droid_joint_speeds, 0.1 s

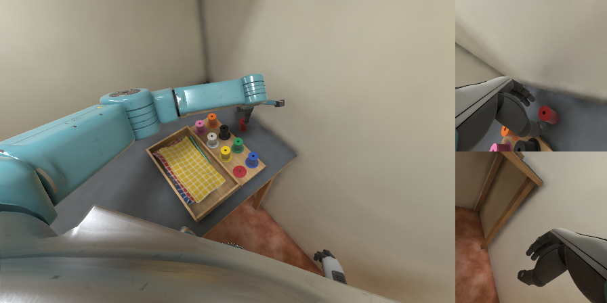R joints 33 55 -121 110 -42 -72 128, 201 -268 663, 10 0 -100, 100 0 10, 34, tips 15 22 125, 21 71 125, 4 71 126. L joints 69 13 -78 72 26 -83 85, 600 91 866, -1 0 -100, -91 -42 0, 49, tips 15 -15 125, 21 -79 126, 4 -79 125. Torso joints 325. Base. Camera 128 19 1366, 51 15 -85, 27 -96 0

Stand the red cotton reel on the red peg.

[0.00, 0.00, 0.00, 0.00, 0.00, 0.00, 0.00, 0.64, 0.000, 0.000, 0.000, 0.000, 0.000, 0.000, 0.000, 0.000, 0.000, -0.01, -0.09, 0.00, -0.21, -0.01, 0.11, -0.05, 0.48, 0.000, 0.000, 0.000, 0.000, 0.000, 0.000, 0.000, 0.000, 0.000, 0.000, 0.000, 0.000, 0.00]
